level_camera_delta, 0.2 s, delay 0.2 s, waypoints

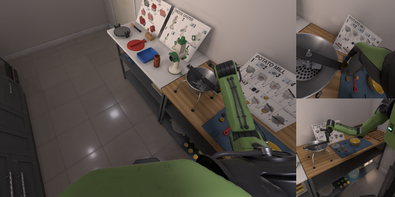R 406 559 413, 0 100 1, 93 0 36, 12, tips 14 26 124, 16 61 125, 7 44 70, -10 41 61. Base. Camera 1633, 0 85 52, 100 0 0

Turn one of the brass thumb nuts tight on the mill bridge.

R499499500500500500503t502497500i499504500m500500499r500501499 B500500500
